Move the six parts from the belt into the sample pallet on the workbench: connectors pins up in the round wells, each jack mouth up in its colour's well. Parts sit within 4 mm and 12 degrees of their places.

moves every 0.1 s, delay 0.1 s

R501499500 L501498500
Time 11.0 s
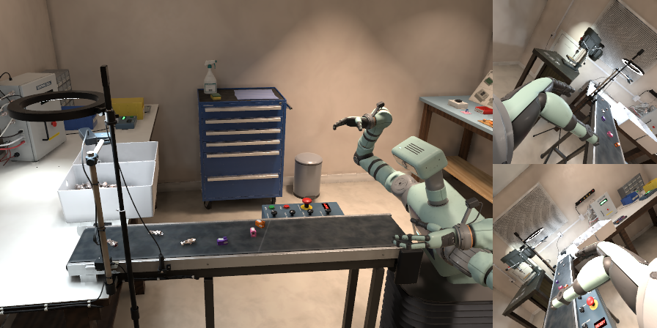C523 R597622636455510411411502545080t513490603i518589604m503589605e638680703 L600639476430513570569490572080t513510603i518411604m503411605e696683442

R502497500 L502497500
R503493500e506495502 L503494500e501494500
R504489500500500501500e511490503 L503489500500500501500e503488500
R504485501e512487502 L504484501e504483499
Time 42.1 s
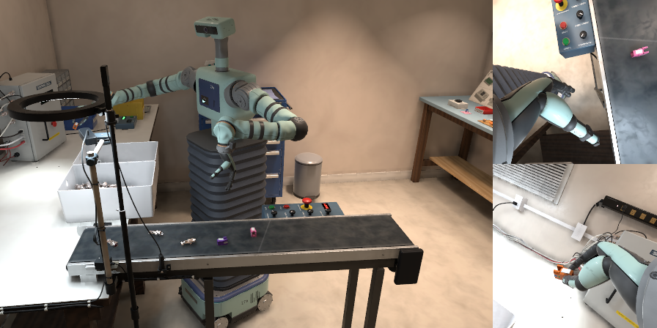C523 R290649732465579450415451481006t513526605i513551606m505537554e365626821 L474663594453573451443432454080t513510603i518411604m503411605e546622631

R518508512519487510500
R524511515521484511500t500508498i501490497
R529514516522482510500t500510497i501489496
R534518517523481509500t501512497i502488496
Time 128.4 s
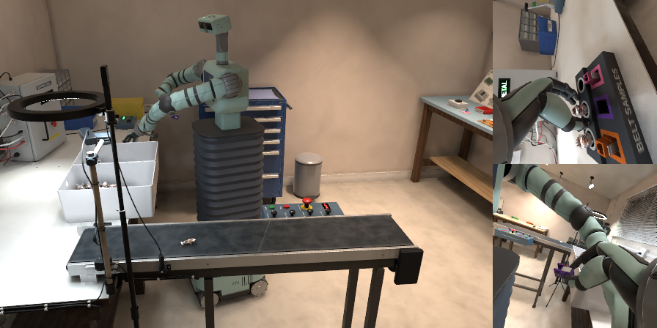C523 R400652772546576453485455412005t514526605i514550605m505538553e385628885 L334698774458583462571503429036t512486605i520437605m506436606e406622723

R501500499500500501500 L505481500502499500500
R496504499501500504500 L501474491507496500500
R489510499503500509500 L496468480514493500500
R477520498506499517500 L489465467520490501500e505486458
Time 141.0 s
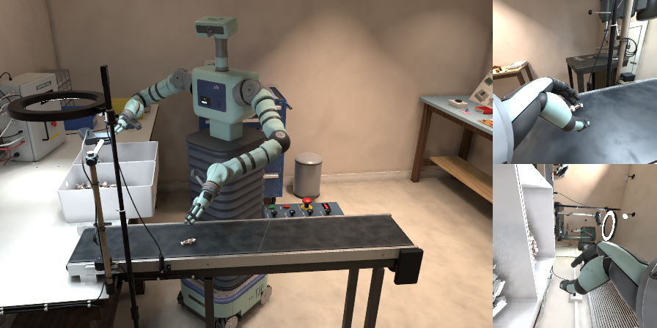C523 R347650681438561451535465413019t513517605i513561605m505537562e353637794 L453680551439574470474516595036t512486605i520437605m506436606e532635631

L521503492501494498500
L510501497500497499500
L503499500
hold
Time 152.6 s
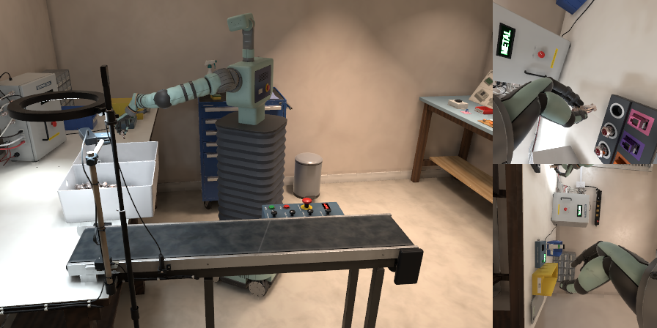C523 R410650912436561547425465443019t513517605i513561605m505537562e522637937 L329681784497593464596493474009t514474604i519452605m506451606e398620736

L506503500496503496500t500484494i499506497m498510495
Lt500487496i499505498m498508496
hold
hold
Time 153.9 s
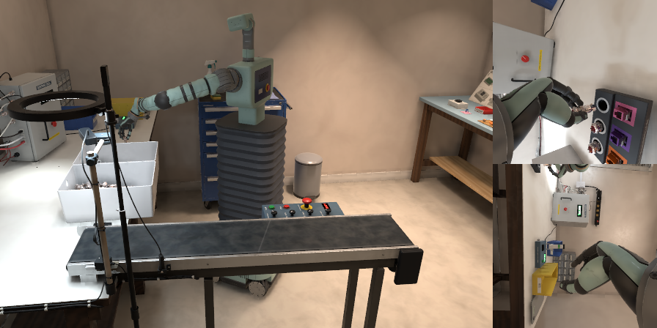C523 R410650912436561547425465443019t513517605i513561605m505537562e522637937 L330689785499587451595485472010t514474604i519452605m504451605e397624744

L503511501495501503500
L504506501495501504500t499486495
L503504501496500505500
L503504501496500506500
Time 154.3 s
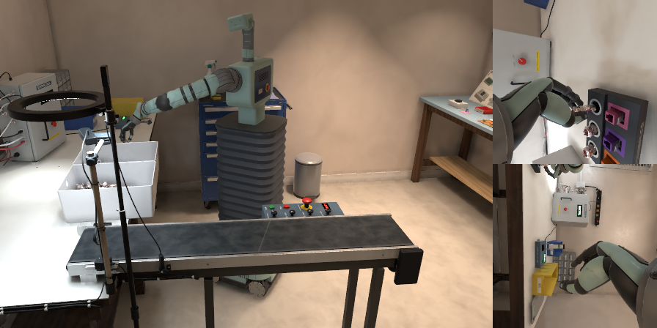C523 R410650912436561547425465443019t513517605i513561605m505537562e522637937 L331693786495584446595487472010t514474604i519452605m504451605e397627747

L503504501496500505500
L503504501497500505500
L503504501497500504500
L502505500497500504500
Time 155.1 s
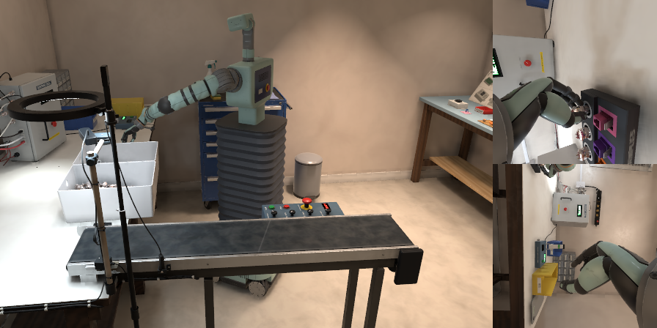C523 R410650912436561547425465443019t513517605i513561605m505537562e522637937 L331698787486578439596495473010t513474604i519452605m504451605e398631750

L501501499
hold
hold
Lt500484494i499506498m500509496
Lt500487496i500505498m500507497
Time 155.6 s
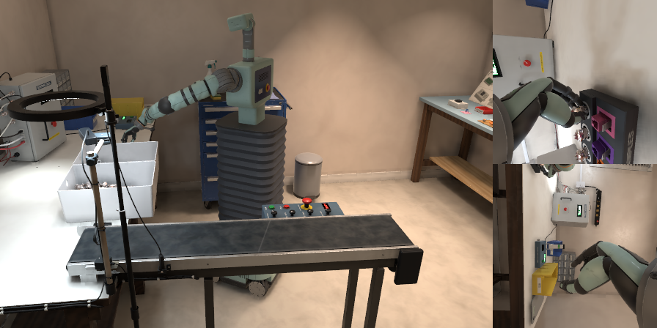C523 R410650912436561547425465443019t513517605i513561605m505537562e522637937 L331699787486578439596495473010t513474604i519452605m504451605e398632751

Lt500495499i500501500m500503499
Lt500501500i500499500m500499500
Lt500501500i500498500
Lt500501500i500497500m500498500
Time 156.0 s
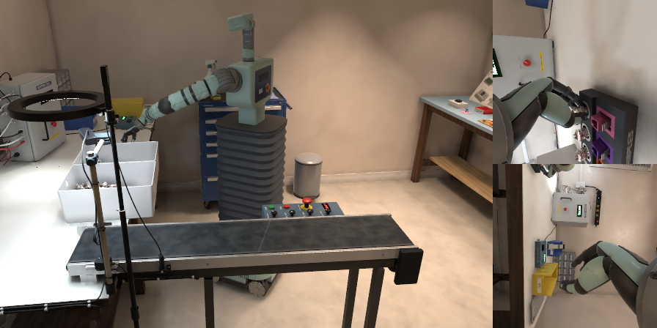C523 R410650912436561547425465443019t513517605i513561605m505537562e522637937 L332699787486578439596495473012t513476604i519452605m504450606e398632751

Lt500502500i500496501m500497500
Lt500505500i500490501m500492500
Lt500511500i500485501m500487500
Lt500515500i500477500m500484500
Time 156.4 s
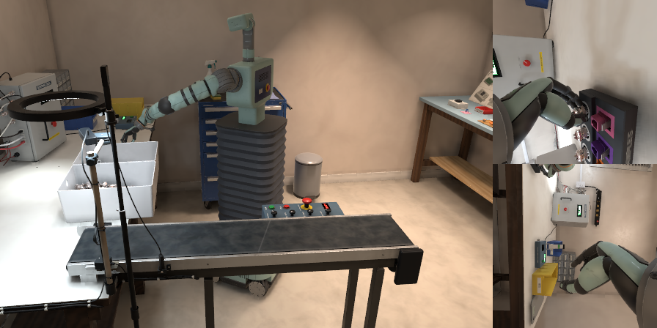C523 R411649912436561547425465443019t513517605i513561605m505537562e522637937 L332699787486578439596495473023t513481604i519447605m504442606e398632751

Lt500513500i501472499m501486500
Lt500508500i501474498
Li502485499
Lt501504500i501502501m500498500
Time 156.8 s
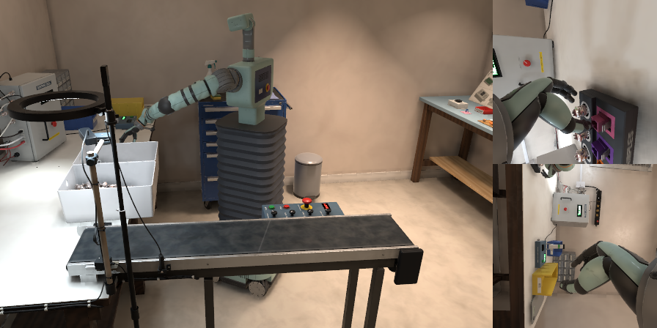C523 R410650913436561547425465443019t513517605i513561605m505537562e522637937 L331699787486578439596495473054t512491604i519420604m505429606e398632751

Li501509502
Li500510502
Lt502503500
hold
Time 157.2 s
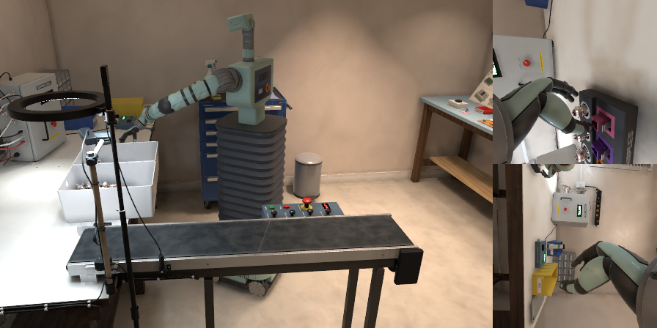C523 R410650912436561547425465443019t513517605i513561605m505537562e522637937 L331699787487578439596495473053t512494604i520427605m505428606e398632751

Lt502502500i500501500
hold
L501496500t502501500
L501493502
L502487505t501500500
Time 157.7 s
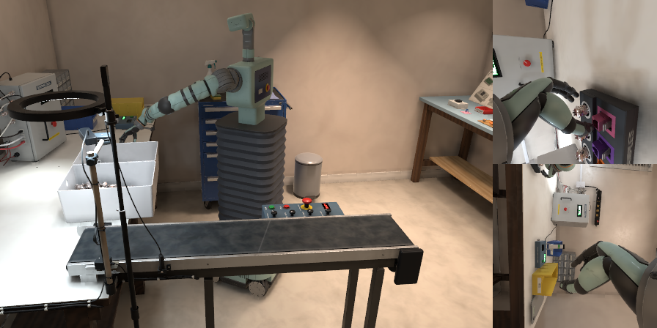C523 R410650912436561547425465443019t513517605i513561605m505537562e522637937 L331698787487578439596495473054t513495604i520428606m505428606e398632751

L503480508t500498500
L504473513t499498500
L505469518e495487506
L505467520e494486509
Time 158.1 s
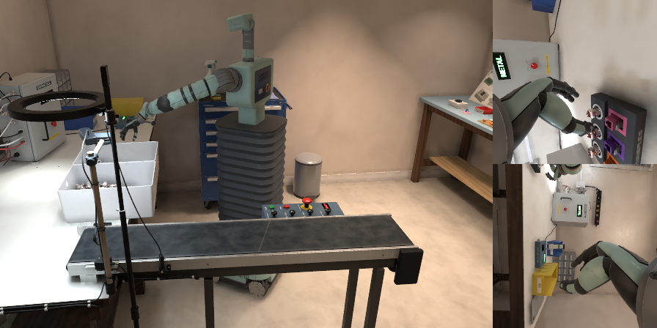C523 R410649912436561547425465443019t513517605i513561605m505537562e522637937 L333688793486578439596496472053t513494604i520428606m505428606e397627751

L505466520e495487510
L505474516
L503483510
L502491504
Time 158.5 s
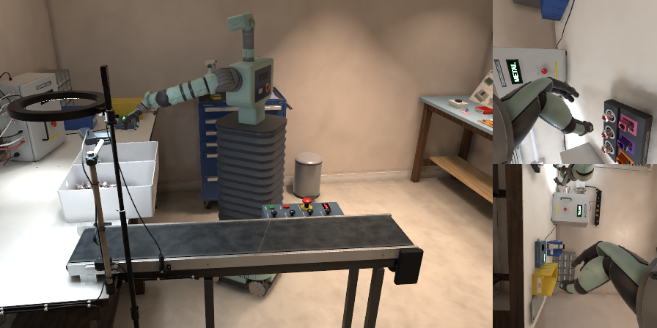C523 R410650913436561547425465443019t513517605i513561605m505537562e522637937 L334677800486578439596495472053t513494604i520428606m505428606e395623755

hold
hold
hold
hold
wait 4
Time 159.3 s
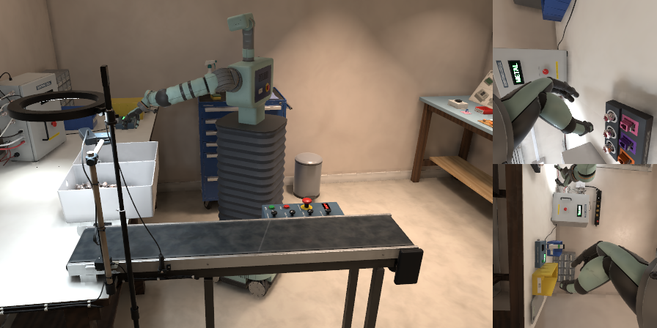C523 R410650912436561547425465443019t513517605i513561605m505537562e522637937 L334676800486578439596495473053t513494604i520428606m505428606e395623755

hold
L501499498
hold
hold
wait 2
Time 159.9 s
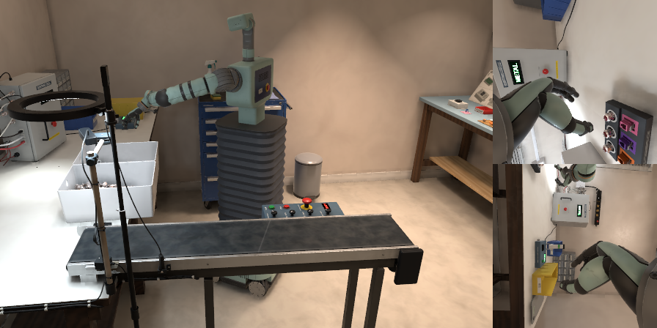C523 R410650912436561547425465443019t513517605i513561605m505537562e522637937 L335676800486578439596495473053t513494604i520428606m505428606e395623755

hold
hold
hold
hold
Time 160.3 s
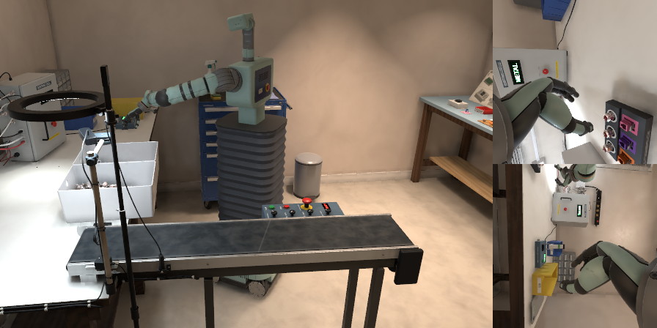C523 R410650912436561547425465443019t513517605i513561605m505537562e522637937 L334676800486578439596495473053t513494604i520428606m505428606e395623755

hold
hold
hold
hold
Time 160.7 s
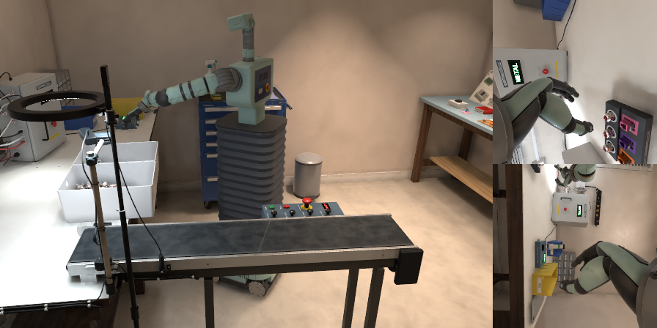C523 R410650912436561547425465443019t513517605i513561605m505537562e522637937 L334676800486578439596495473053t513494604i520428606m505428606e395623755

done
